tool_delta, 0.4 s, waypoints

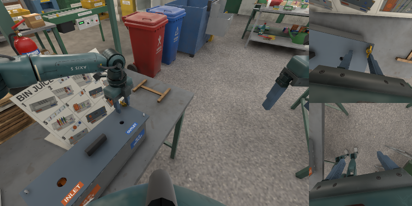R 340 253 256, 1 100 0, 100 -1 -4, 96. L -134 428 425, 0 100 0, 53 0 85, 46. Base. Camera 570, 0 69 72, 100 0 0

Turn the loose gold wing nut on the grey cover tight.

R500499499500501500500 L518477500501500488499 B500500500
